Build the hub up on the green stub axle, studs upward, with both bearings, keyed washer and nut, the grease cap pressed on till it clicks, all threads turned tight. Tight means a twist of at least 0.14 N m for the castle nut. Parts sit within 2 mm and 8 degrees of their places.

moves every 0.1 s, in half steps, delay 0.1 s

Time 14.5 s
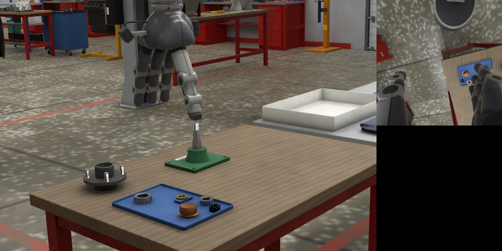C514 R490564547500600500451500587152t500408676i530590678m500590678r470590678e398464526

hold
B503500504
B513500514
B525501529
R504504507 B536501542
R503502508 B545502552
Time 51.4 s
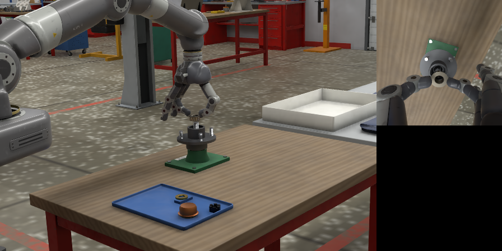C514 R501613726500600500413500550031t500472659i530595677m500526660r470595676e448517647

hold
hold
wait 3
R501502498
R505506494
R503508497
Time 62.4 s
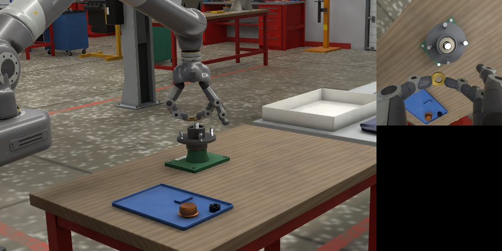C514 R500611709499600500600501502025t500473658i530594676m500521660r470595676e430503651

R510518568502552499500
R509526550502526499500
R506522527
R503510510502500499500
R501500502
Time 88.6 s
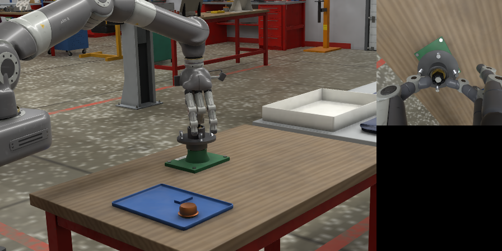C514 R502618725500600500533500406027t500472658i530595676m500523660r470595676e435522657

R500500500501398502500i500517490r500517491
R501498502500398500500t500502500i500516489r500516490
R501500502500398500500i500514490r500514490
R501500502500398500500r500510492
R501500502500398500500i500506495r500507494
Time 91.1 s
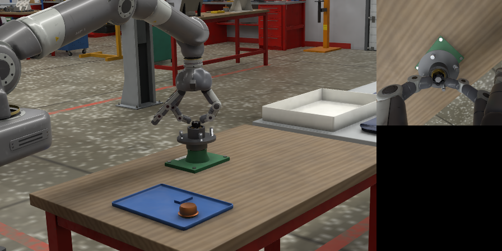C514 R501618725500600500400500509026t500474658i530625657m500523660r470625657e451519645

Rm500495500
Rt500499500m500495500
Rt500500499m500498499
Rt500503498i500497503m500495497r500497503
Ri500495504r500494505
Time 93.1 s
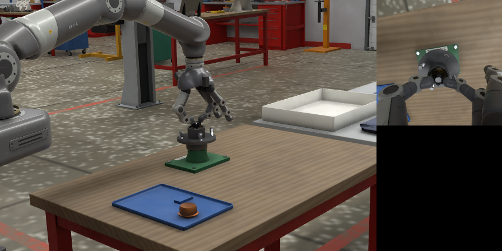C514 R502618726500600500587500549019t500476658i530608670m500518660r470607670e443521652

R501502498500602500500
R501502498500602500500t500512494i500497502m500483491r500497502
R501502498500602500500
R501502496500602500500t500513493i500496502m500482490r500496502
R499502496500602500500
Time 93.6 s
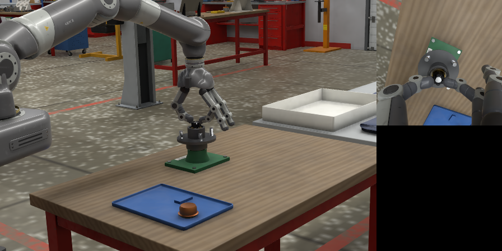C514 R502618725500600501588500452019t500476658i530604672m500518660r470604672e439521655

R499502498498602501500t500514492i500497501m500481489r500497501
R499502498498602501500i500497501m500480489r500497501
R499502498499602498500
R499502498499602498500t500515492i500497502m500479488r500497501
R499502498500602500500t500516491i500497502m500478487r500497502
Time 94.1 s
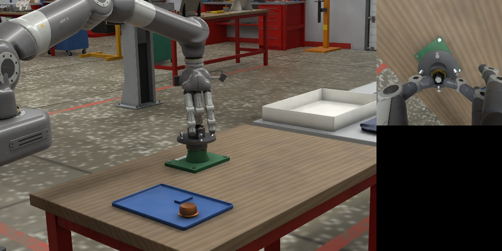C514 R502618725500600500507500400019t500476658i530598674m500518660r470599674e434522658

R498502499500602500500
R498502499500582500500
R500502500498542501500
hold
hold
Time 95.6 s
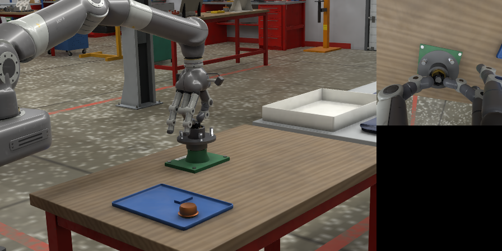C514 R502618725501600500444500417021t500476659i530595676m500519660r470595676e431524660

R502498499500400500500
R501498502500398500500t500498500
R501498502500398500500t500499500
R502500501500396500500t500501500i500511495r500511494
R502500499500396500500t500502500i500517491r500517491
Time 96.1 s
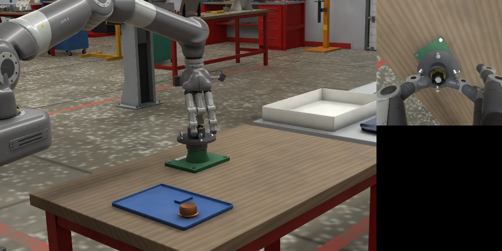C514 R502618725501600500532500405028t500472658i530595676m500523660r470595676e435522657

R500500500501398502500i500517490r500517490
R501500502500398500500i500516489r500515490
R502500501500398500500t500501500i500513490r500513490
R501498502500398500500i500509493
R501498502500398500500i500505496r500506495
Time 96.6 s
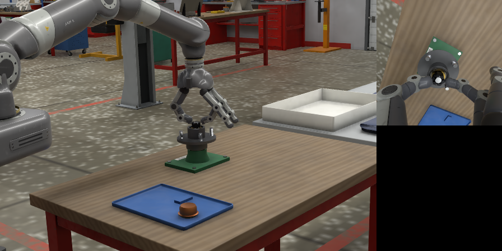C514 R502619725500600500597500478027t500473658i530619662m500523660r470618662e440521654

R499500502500398500500i500503498
R498502501498398501500
R500500500498398501500t500501499
R500500500500398500500
R498500501500398500500i500501499
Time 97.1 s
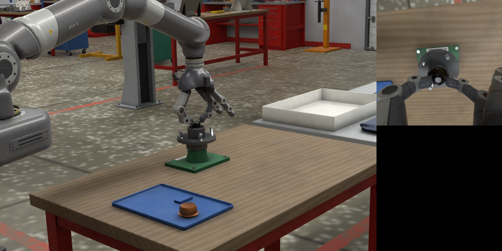C514 R502618726500600500571500570026t500474658i530624658m500523660r470624657e444520652

R498500501500400500500
R496500501500400500500
R498500501500398500500i500502498
R498500501498400501500
R498500499498402501500
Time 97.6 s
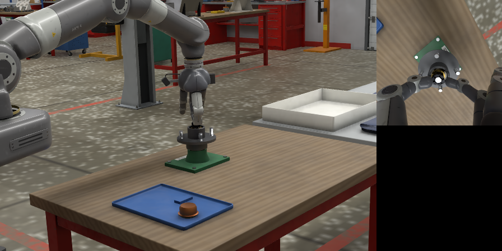C514 R502618726500600501479499598026t500474658i530623659m500523660r470624657e447519649

R499500498500402500500
R499500498500402500500i500503497
R499500498500404500500
R498500499500406500500
R498500499500434500500
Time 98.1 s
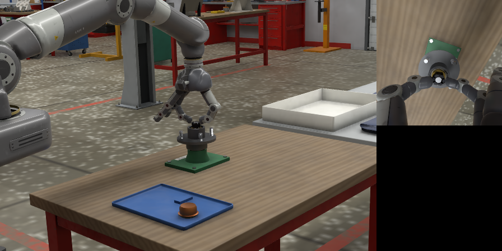C514 R501618725500600500408500538026t500474658i530623659m500523660r470624657e450519646

R499500498500474500500
hold
hold
Rt500505500i500502498m500495499
R500498500500500500500
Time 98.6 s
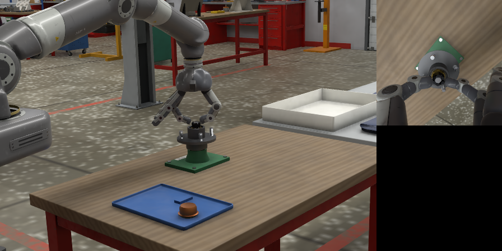C514 R501619725500600500400500509026t500474658i530622659m500523660r470624657e451519645

Rm500495500
Rt500499500i500503497m500495500
Rt500502498m500496498
R500502500500506500500t500508496i500500499m500489494r500495505
R501502502500542500500t500514493i500496503m500482489r500493506
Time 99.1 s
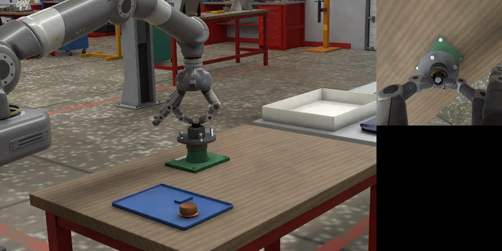C514 R501618725500600500400500510019t500476658i530621660m500518660r470624657e451519645

R501500502500580500500t500515492i500494505m500479487r500493506
R501502502500596500500t500516492i500495504m500478487r500490507
R501502502500598500500i500496503r500494504
R502502501500598500500i500496503m500477487r500496502
R502502501501598502500
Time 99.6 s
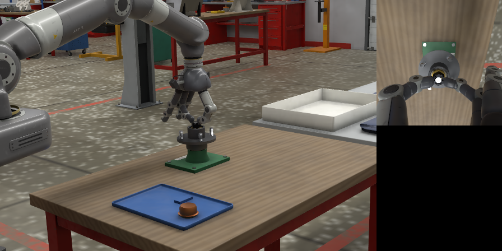C514 R501618726501600500438500578019t500477658i530611668m500519660r470606671e448519647

R502502501500600500500
R502502501500602500500
R504502501502602499500
R504502501502602499500i500499501r500505497
R504502499500602500500
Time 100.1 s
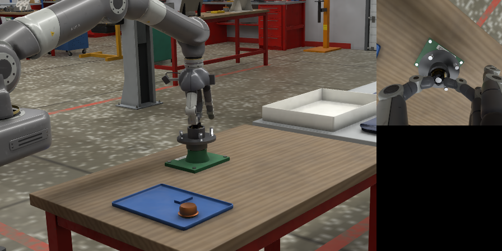C514 R502618726500600500531500595019t500477659i530609670m500519660r470603673e445520650

R504502499500602500500
R504502499500602500500
R503502497500602500500
R503502497500602500500
R503502497499602498500
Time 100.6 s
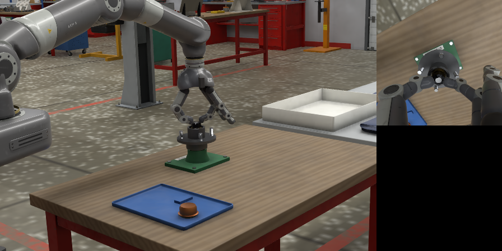C514 R502618726500600500597500524019t500477659i530608670m500519660r470608671e442521653

R501502496499602498500
R501502496500602500500
R501502496500602500500
R501502496500602500500
R499502496499604498500
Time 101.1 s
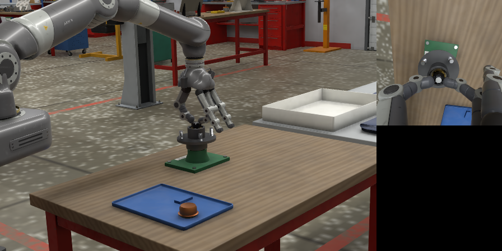C514 R502618725500600501573501431018t500477659i530608670m500519660r470608671e438521655

R499502496498604499500
R499502496500602500500
R498502499500602500500
R498502499500602500500
R498502499500600500500
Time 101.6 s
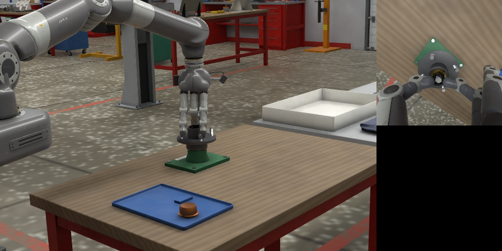C514 R502618725500600501480501402018t500477659i530608670m500519661r470608671e433523658

R498502499498570501500
R499502498498528501500
hold
hold
hold
hold
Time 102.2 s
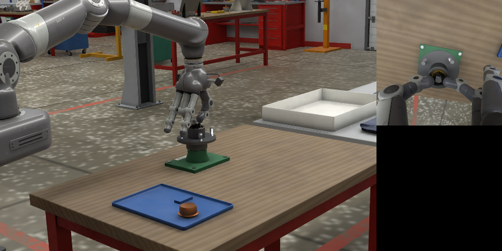C514 R502618725500600500442500419018t500477659i530608670m500519661r470608671e431524660

hold
Rt500510494m500484491
Rt500502499m500496498
Rt500499500m500501500
R500502500500492500500t500497500m500503500
R500502500500456500500t500496500m500505500
R500500500500420500500t500496500
R502498499500406500500t500497500m500503500
R502498499500404500500
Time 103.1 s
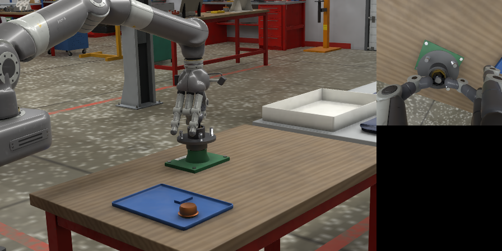C514 R502619725500600500471500404026t500473659i530608670m500522661r470608671e432523659

R502500499500402500500i500502499m500501500r500502499
R502500501500402500500t500501500i500509493r500508494
R502500501500404500500t500502500i500507494r500507495
R500500500500404500500t500502499i500506495r500512490
R500498500500402500500i500513489
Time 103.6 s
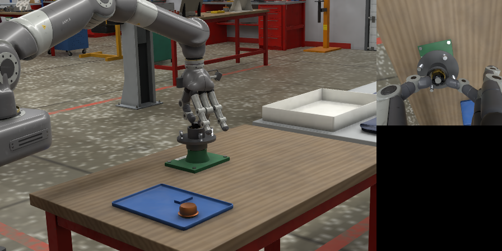C514 R502619725501600500561500421028t500472659i530611668m500524661r470611668e437521656

R501498502500404500500t500501499i500514489r500506495
R501500502498404501500t500501500r500505496
R501500502498404501500i500508493
R499500502501404502500i500504496r500505496
R500500500500404500500r500505496
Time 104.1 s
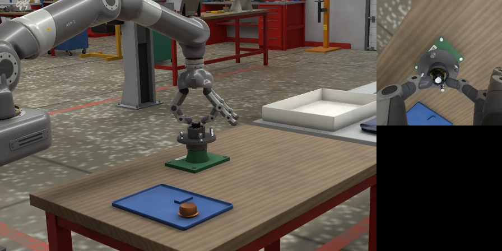C514 R502619725500600500600500504027t500474658i530622659m500524661r470617664e441521654

R500500500500404500500i500503497r500505496
R500500500500402500500i500503497r500505495
R498500501500404500500
R498500501500404500500
R498500501500404500500
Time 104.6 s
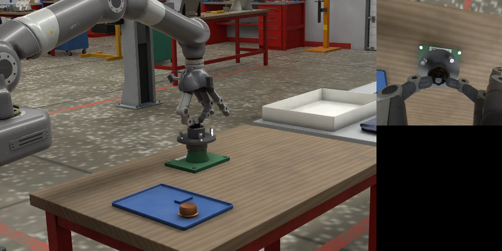C514 R502619726500600500554499584027t500474658i530621660m500524661r470623658e444520651

R498500501498404501500i500503497
R498498501498404501500
R498500501500410500500
R498500499500446500500i500503497
R499500498500484500500
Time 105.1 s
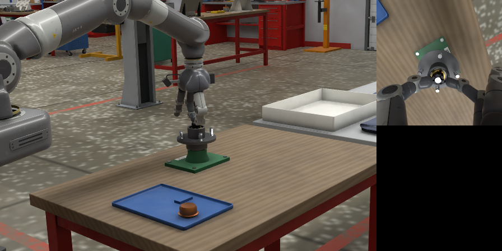C514 R502619726500600500465500594027t500474658i530620661m500524661r470625657e447520649

Ri500503497
Ri500503497
Rt500504500i500506494m500495500
Rt500508500m500492500
Rt500504498i500505495m500493497r500498502
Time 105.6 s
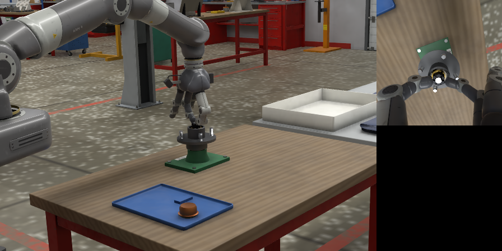C514 R501619726500600500458500591023t500476658i530618663m500522661r470625657e448520648

Rt500506496i500502498m500491494r500495504
Ri500501500r500494505
Rt500508496i500500499m500489495r500493505
R500500500500506500500i500499500r500494505
R501500502500542500500t500509496i500495503m500488495r500495504
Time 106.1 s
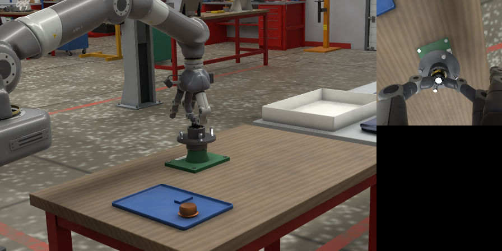C514 R502619726500600500459500591019t500477658i530617663m500519660r470617662e448520648

R501500502500580500500i500493505m500487494r500495504
R502500501500594500500t500510495r500493505
R502500499500596500500i500494504m500486493r500493504
R502500499500598500500
R502500499500598500500t500511494i500496502m500485492r500497502
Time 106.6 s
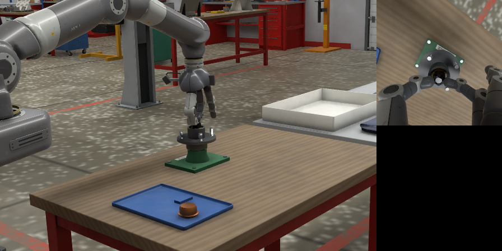C514 R502619726500600500536500593019t500477658i530609669m500519660r470608669e445520650

R502502499502596499500
R501500498502596499500t500512494i500497502m500483491r500497502
R501500498500596500500
R501502498498596501500t500514493i500497502m500481490r500497502
R501502498500596500500
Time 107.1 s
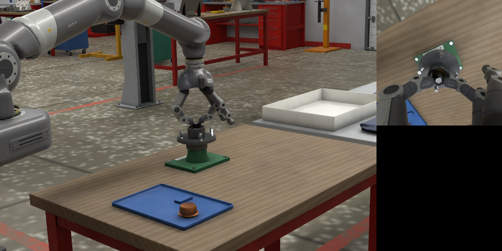C514 R502619726500600500597500525019t500477658i530605671m500519660r470605671e442520652

R501502498499596498500t500515492i500497501m500479489r500497502
R501502498499598498500
R501502496500598500500t500515491i500498501m500478487r500497501
R501502496500596500500t500516491i500498501m500477487r500497501
R499502496500596500500
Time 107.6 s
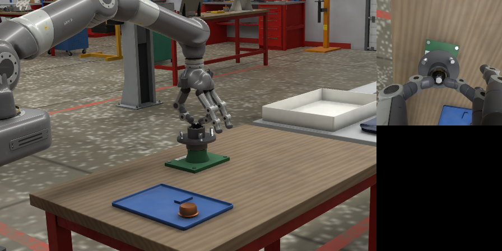C514 R502619725500600501576501435019t500477658i530601673m500519660r470600674e438521655

R499502496500596500500t500517490i500497502m500476486r500498501
R499502496498596501500
R499502496498598501500t500518489i500497502m500475485r500497502
R497502497500598500500
R497502497500596500500i500497501r500497501
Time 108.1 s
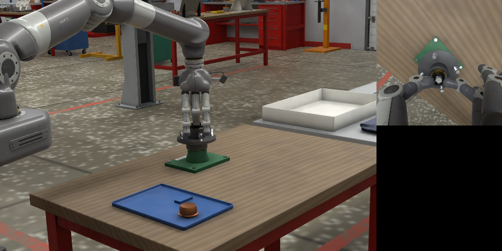C514 R502619725500600501491501400019t500477659i530597675m500519660r470597675e434523658

R498502499498590501500
R499502498498556501500
R501504496500520500500
Rm500473483
hold
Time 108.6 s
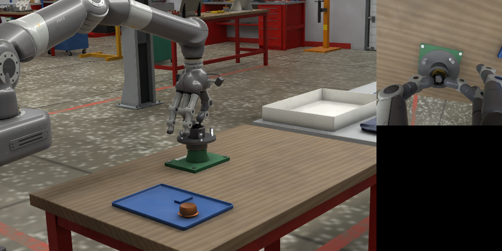C514 R501619725500600501443501418021t500476660i530595676m500521661r470595676e431524660

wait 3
Rt500510495m500485493
Rt500500499m500499500
Rt500498500m500501500
R499504498t500497500m500503500
Rt500496500m500505500
R500498500t500493500i500509496m500508500r500509496
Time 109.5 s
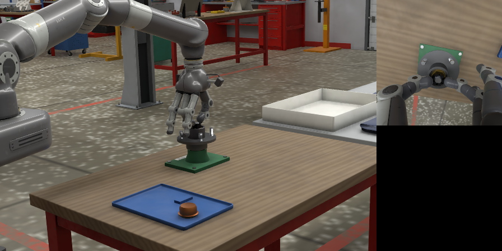C514 R501619725500600500442501418025t500474659i530595676m500522661r470595676e431524660

R500474500t500486500i500519490m500514501r500519490
R500452494t500488502i500520488m500512502r500520488
R497454463t500493502i500516489r500516489
R493470429t500498501i500512491r500512491
R491486409i500508493m500501500r500508493
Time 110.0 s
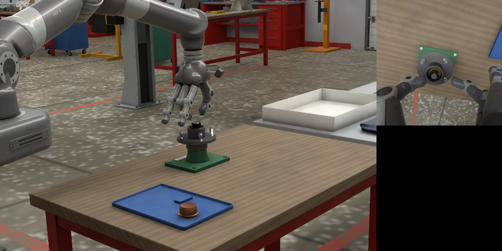C514 R501611719501600501442501418052t500461661i530617663m500536663r470618663e429517659

R493498400i500505496r500505496
R493508400i500502498
R495512399i500504496
R493514400i500503497
R493516400i500503497
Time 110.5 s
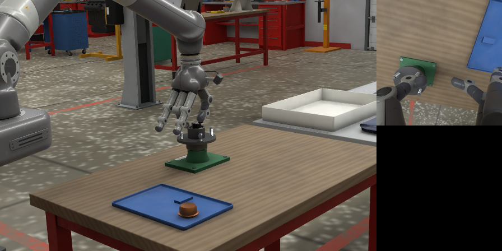C514 R499612692501600501442501418052t500461661i530622659m500537663r470625657e422497652

R494518402i500504496
R494520402
R493522400
R494522402i500503497
R494522402
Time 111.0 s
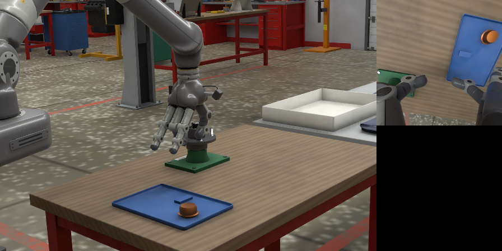C514 R497618664500600501442501418052t500461661i530622659m500537663r470625657e422487643

R494524404i500503497
R494526404
R494528402
R494530404
R493532406i500503497e541494463
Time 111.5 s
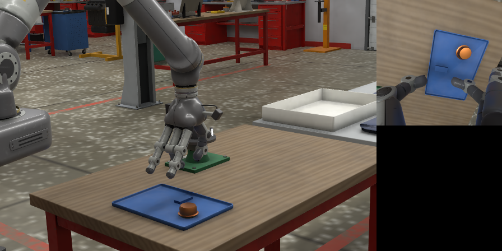C514 R496625636500600501442501418052t500461661i530621660m500537663r470625657e429482635

R492536411e545498462
R494538418e545504468
R497536440i500503497e539510478
R497532463e533514484
R497520482i500503497
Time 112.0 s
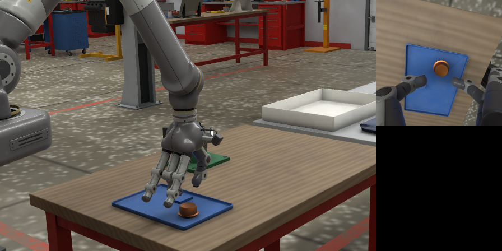C514 R495635615500600501442501418052t500461661i530619662m500537663r470625657e441482625

R500506494i500503497
Ri500503497
Ri500507494
hold
Ri500508493
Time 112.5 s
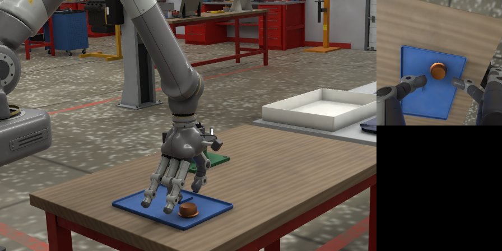C514 R494637614500600500442500418052t500461661i530620661m500537663r470625657e444483624

Ri500503497
hold
hold
R501516502
R501534502
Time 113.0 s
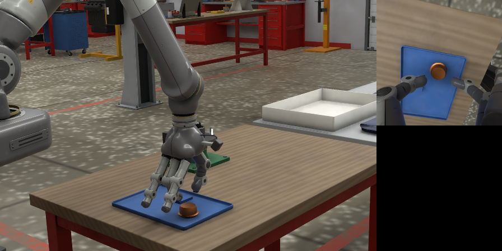C514 R495637614500600500442501418052t500461661i530625657m500537663r470625657e444483624

R501544502
R500542500
R499532498
R500520500500500500500
hold
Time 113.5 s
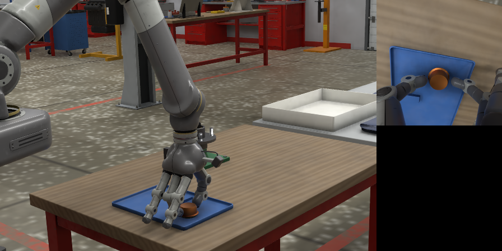C514 R495648614500600500442500418052t500461661i530625657m500537663r470625657e450490625

R500502500
hold
hold
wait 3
Rt500509497m500491497
Rt500512497m500488497
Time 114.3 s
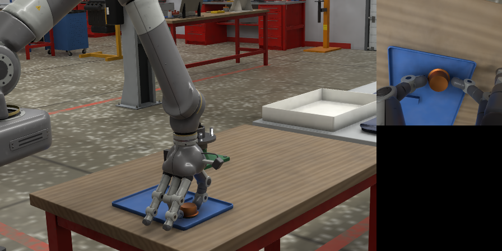C514 R495648614500600500442500418052t500461661i530625657m500537663r470625657e451491626

Rm500489498
Rt500495501m500498498
Rt500500499i500496503m500489495r500498502
Rt500508497i500493506m500481491r500494505
Rt500514495i500493506m500478490r500491508
